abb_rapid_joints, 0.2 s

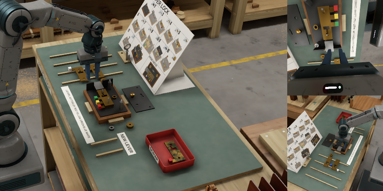R joints -9 8 9 112 -1 60 -69, 451 124 992, -1 0 -100, -100 5 1, 24. Torso joints 437. Base. Camera -87 -1337 2104, 37 70 -61, 90 -43 6
MoveAbsJ [-9.3,8.1,8.9,112.2,-1.1,60.3,-68.7], vmax, fine, tool0;
g_MoveTo 24.2;
Set_torso [437.3];
Set_base [0.0,0.0,0.0];

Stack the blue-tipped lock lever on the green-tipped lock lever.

MoveAbsJ [-13.9,12.3,11.4,106.8,-2.2,61.4,-61.3], vmax, fine, tool0;
